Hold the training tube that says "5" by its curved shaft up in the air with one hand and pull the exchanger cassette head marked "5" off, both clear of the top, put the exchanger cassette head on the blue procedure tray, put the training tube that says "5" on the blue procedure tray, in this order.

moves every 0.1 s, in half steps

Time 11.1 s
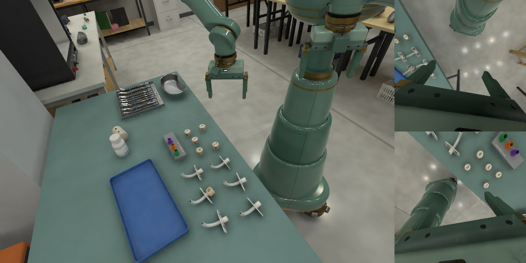C544 R511613410501600500402501518110e482520463 L579588387501600500598499481110e644544413

R500500500500500500460
R494484481495506504460 L494490495505496504500
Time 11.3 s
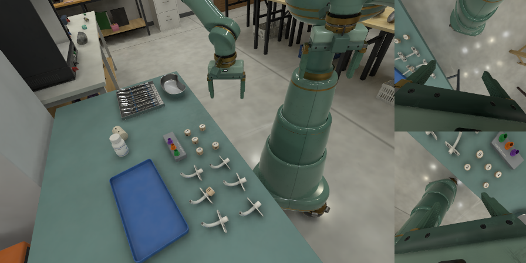C544 R511612409500600500402500519080e482520463 L578588387500600501598500482110e644544413

R486458449490516507460 L482476487512488511500e491492486
R477442428484524511500 L474468481515484516500e496488469
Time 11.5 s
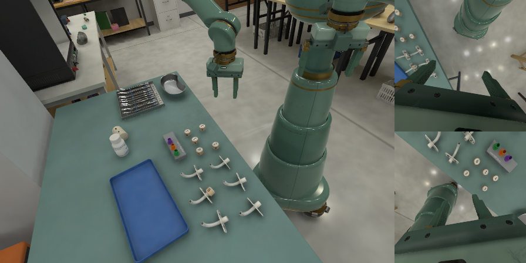C544 R509607403497600495404498526055e481519462 L576584386495600506599506487110e643543412

R477438420482526511500 L471466478517484518500e495486466
R478440423483524510500 L473466480518484516500
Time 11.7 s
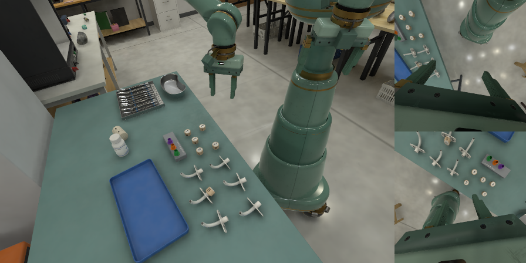C544 R507602396493599490406497533055e480518460 L574582384490599510599511492110e643542408

R476438425484524511500 L472464481520482517500
R474438425483524512500 L472464481520482517500
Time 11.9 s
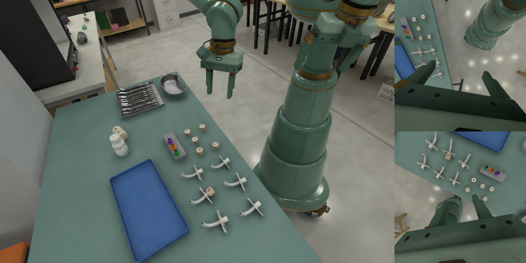C544 R504593386487598484410495544055e481518457 L570577381481597518598519502110e641541407

R475438424482524511500 L473464480517484518500
R476438425482526511500 L474464478517484518500
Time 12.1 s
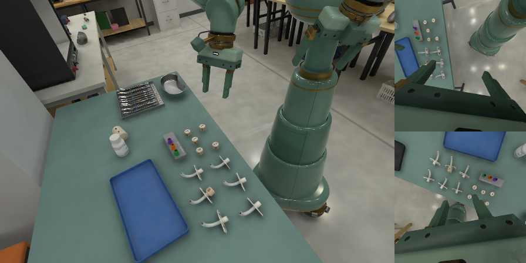C544 R502589380482596480414495550055e481519454 L567574379476595522597523507110e640539405

R478438423483526512500 L474464478518482516500
R476438425483524512500 L471464478518482516500e499484472
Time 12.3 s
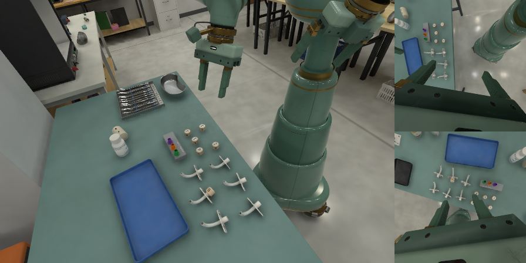C544 R498580369475594475421495561055e483520449 L563569376467590527594529517110e638538403

R475436426483524512500 L471464478517482518500e504484468
R475436426482524511500 L472464477517484518500e497488480
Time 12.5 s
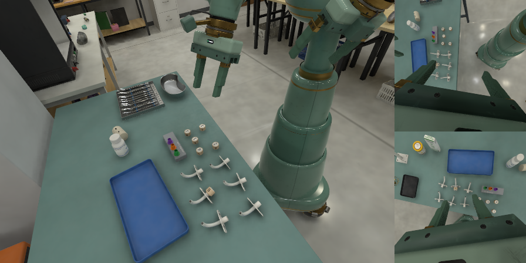C544 R495573361468591472427495568055e484521444 L560566374459586530591534526110e639536400

R475438426482524511500 L474462478517484518500
R477438428483524512500 L473462480517482518500
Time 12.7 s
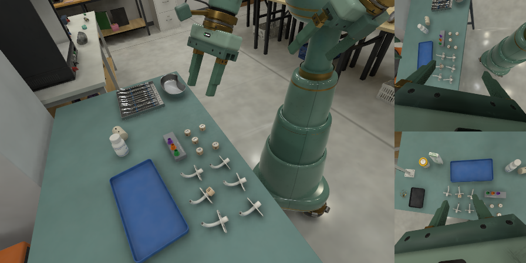C544 R493567353462587470434497575055e487522438 L557561371452581533586537534110e637535398

R475436426483526512500 L471464478518482516500
R482452447487518508500 L480472483513488512500
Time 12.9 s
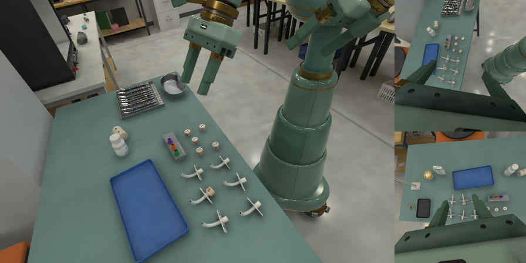C544 R490560345456584468441499581055e490522431 L554558369446576535582539541110e636534397

R494478478
L499498502
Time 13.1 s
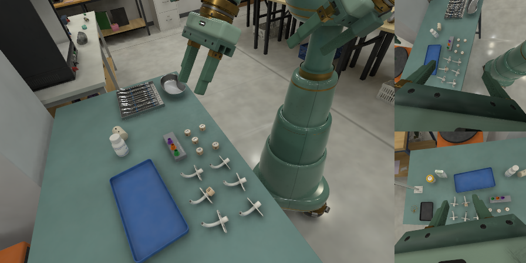C544 R490559343455583468442500582055e491522429 L554557368444575535581540543110e635533397

R499500504499500502500
hold
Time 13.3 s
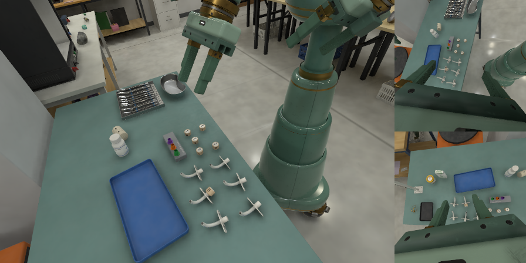C544 R489559344454583468443500582055e491522429 L554557369444575535581540543110e635533397

hold
R501502498 L501502498
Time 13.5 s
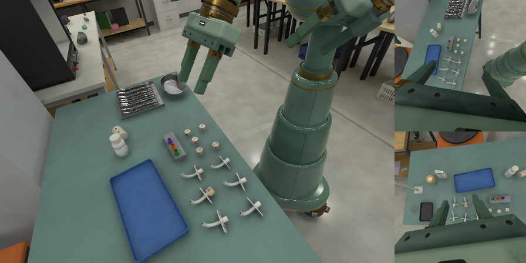C544 R489559344454583468442500582055e491522429 L554557369444575535581540543110e635533397

R502506501e503510500 L500506500e506506495
R502514501e507524500 L502514501e512514487
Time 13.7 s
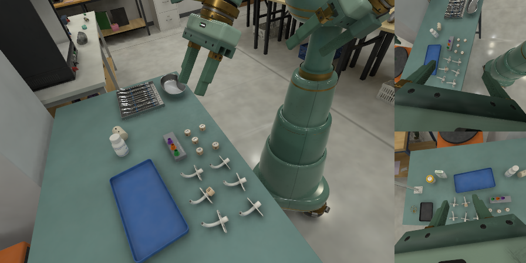C544 R490560344454583468442500582055e491522429 L554558369444575535581540543110e636534397

R502522501e509534502 L502520501e514520485
R500528500e509540502 L500526500e512526487
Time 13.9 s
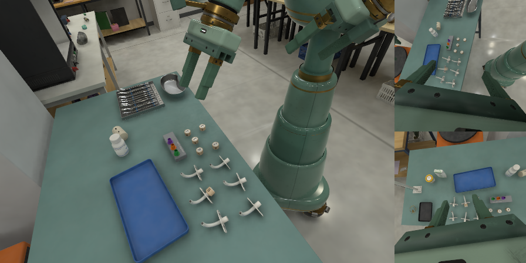C544 R490563344454583468442500582055e492526429 L554561369444575535581540543110e637536395

R500534500e512548501 L500534500e512532487
R500540500e512552501 L500542500e514538488
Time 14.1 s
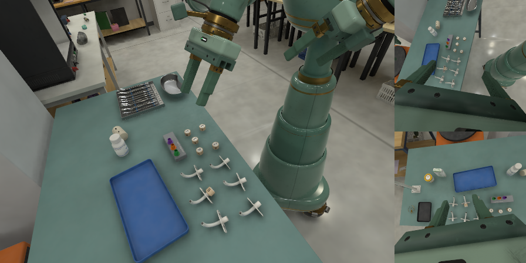C544 R489567344454583468442500582055e493531430 L554565369444575535581540543110e639539394

R502548501e510554503 L502548501e513540490
R502554501e512556504 L502552501e512540491
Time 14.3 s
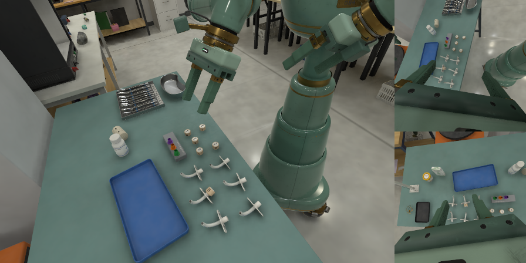C544 R490573344454583468442500582055e495537430 L554571369444575535581540543110e640544393

R502548501e510552503 L500546500e509538492
R499538502e507548500 L500540500e506538492
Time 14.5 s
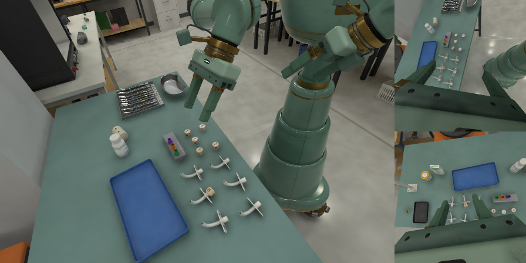C544 R490578344454583468442500582055e496543430 L554576368444575535581540543110e641548392

R500540500e507550500 L500542500e508540493
R502542501e508550499 L502542501e508540493
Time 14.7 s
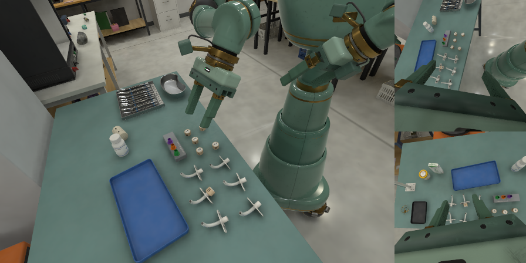C544 R490583344454583468442500582055e497548430 L554581369444575535581540543110e642552391

R502538501e507546500 L500536500e506538492
R502540501e507548500 L500540500e506538492
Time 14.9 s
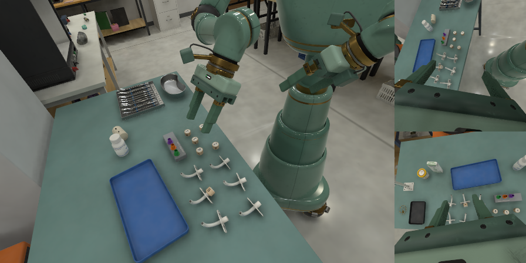C544 R490587344454583468442500582055e497553430 L554585368444575535581540543110e642556390

R500540500e507548500 L502540501e506540492
R500540500e507548500 L502540501e508540493
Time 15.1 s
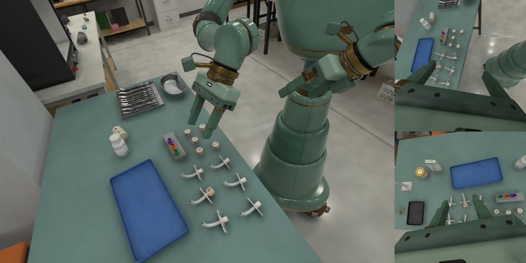C544 R490590344454583468443500582055e498558430 L554588369444575535581540543110e643561389

R502540501e507548500 L500540500e506540492
R502540501e507548500 L500540500e505538494
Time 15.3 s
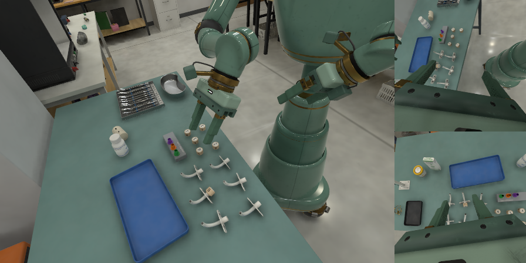C544 R490596344454583468442500582055e499564430 L554594368444575535581540543110e644565388

R500540500e507548500 L500540500e505538494
R500540500e507548498 L500540500e506540492
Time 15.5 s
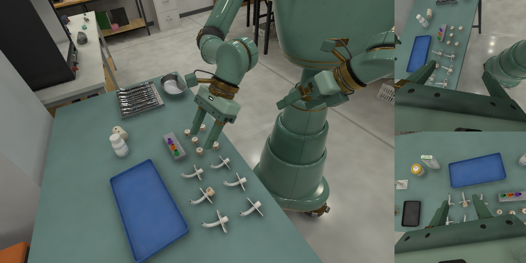C544 R490599344454583468443500582055e500569430 L554598368444575535581540543110e644569388

R500540500e507548498 L502538501e506542492
R500542500e508550499 L500542503e506542492
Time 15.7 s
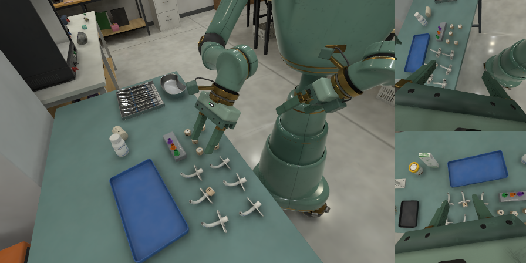C544 R490604344454583468442500582055e500574430 L554602368444575535581540543110e645574387

R502542501e508550499 L499542502e506540492
R500540503e507548498 L500540500e504540491
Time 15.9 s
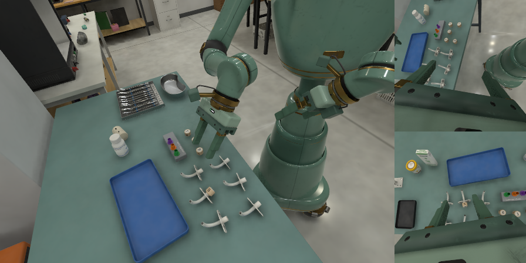C544 R490610344454583468442500582055e501580430 L554608369444575535581540543110e645578386

R499540502e508548499 L500540500e506540492
R500540500e508548499 L502540501e506540492
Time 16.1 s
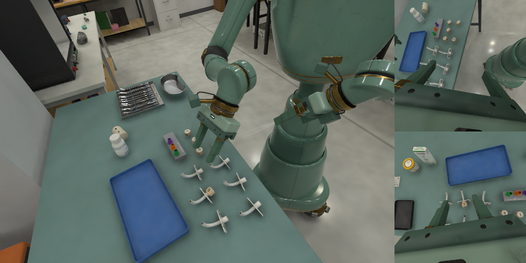C544 R489614344454583468442500582055e502585430 L554612369444575535581540543110e646582385

R502542501e510550497 L502542501e506540492
R502538501e508548496 L500538500e504540491
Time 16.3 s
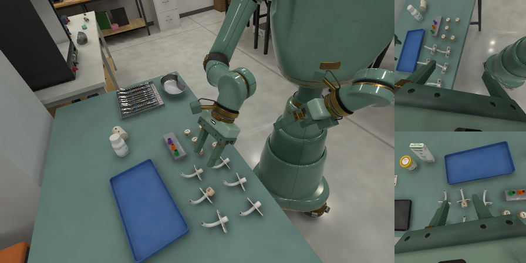C544 R490619344454583468443500582055e503591430 L554617369444575535581540543110e646587384

R502540501e508548496 L500538500e506540489
R500540500e510550497 L500540500e506540489
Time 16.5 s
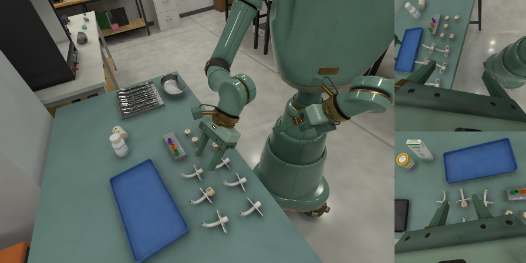C544 R490623344454583468443500582055e504596430 L554621369444575535581540543110e647591383

R500540500e511552496 L500540500e506542489
R502542501e512552497 L502540501e506542489
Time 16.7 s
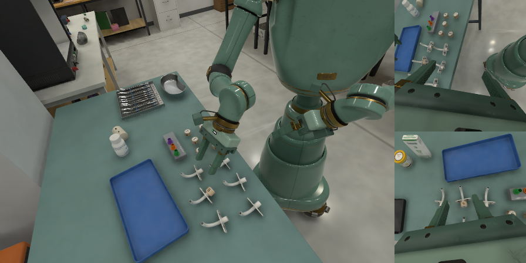C544 R490628344454583468442500582055e505602430 L554626368444575535581540543110e647596382

R502542501e512552497 L502542501e508540489
R500540500e512552497 L500542500e507540488
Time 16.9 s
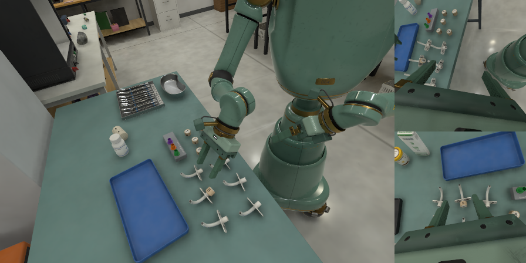C544 R490632344454583468442500582055e506607430 L554630369444575535581540543110e648600380

R500540500e514552495 L500540500e505540486
R499542502502500501500e516554495 L500540500e508540486
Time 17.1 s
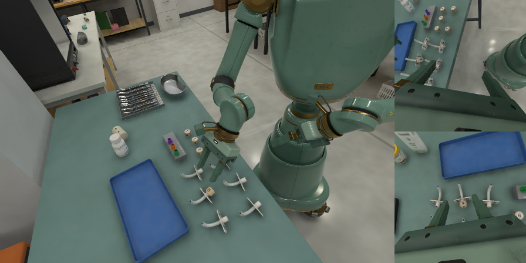C544 R490637344454583468443500582055e508613429 L554635368444575535581540543110e649605379

R502542501e521556496 L502542501e509540484
R502538501500500500500e522556494 L502538501e508538483
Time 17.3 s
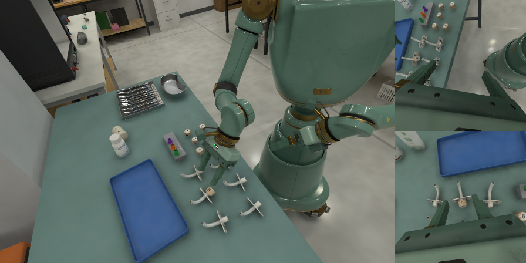C544 R490641344454583468442499582055e510619429 L554640369444575535581540543110e650609377

R500530500e523554492 L499530502e507536480
R500524500e524548491 L499524502e507528480
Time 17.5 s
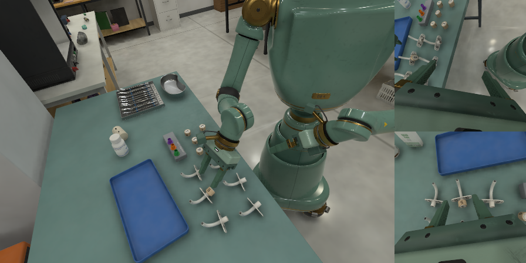C544 R490644344454583468442500582055e512625428 L554643369444575535581540543110e651613375

R500518500e525536494 L500518500e508516483
Re525522496 L502508501e507504488
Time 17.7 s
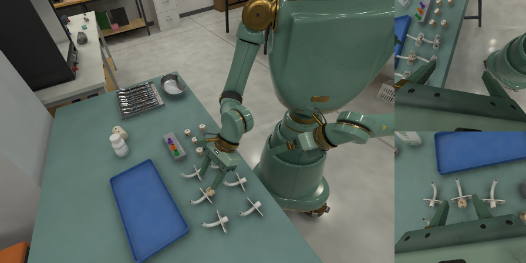C544 R489646344454583468442500582055e515629427 L554644368444575535581540543110e651615373

Le505498494
hold
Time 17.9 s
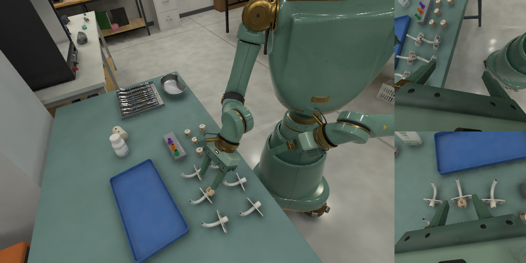C544 R490646344454583468442500582055e517630427 L554644369444575535581540543110e652615372

R502502501 L500502500
hold
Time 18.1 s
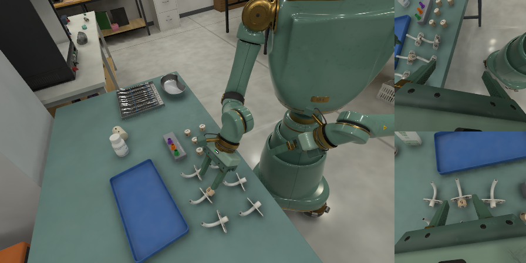C544 R490646344454583468443500582055e517630427 L554644368444575535581540543110e652615372

hold
R504534501
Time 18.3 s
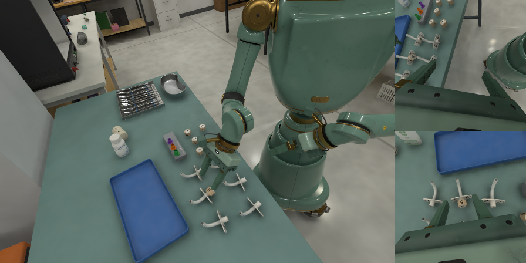C544 R490647344454583468443500582055e517630427 L554644368444575535581540543110e652615372

R507568500498500499500
R504570501
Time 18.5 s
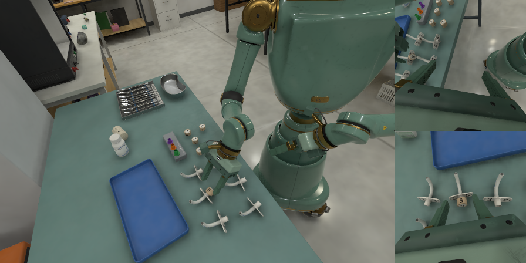C544 R491655344454583468443500582055e516631430 L554644368444575535581540543110e652615372

R502556501
R500540503
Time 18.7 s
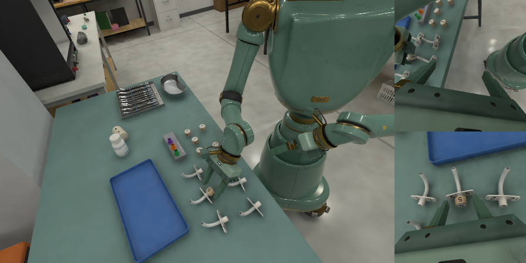C544 R491661344454583468443500582055e515631431 L554644368444575535581540543110e652615372

R502528501
R500516500
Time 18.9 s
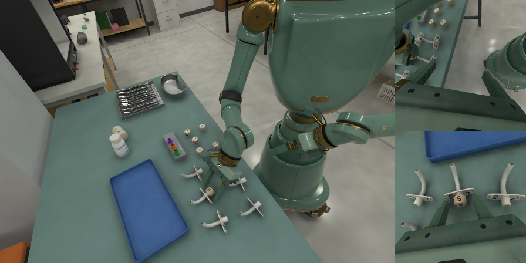C544 R491663344454583468443500582055e515631432 L554644368444575535581540543110e652615372

R500508500
hold
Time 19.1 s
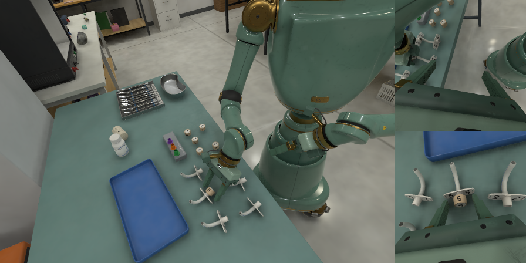C544 R491664344454583468443500582055e515631432 L554644368444575535581540543110e652615372

hold
R502500501500500500460
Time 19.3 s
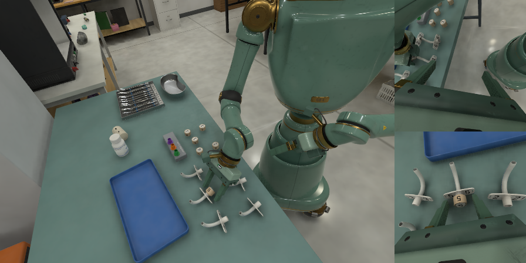C544 R491664344454583468443500582055e515631432 L554644368444575535581540543110e652615372

R502500501500500500460
R500500500500500500460
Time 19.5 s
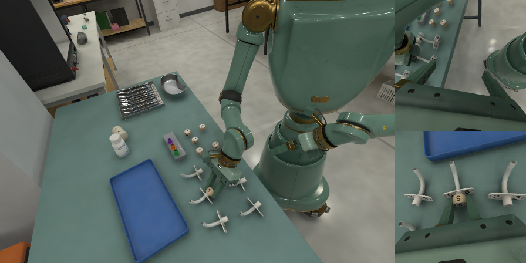C544 R491664344454583468443500582027e515631432 L554644368444575535581540543110e652615372

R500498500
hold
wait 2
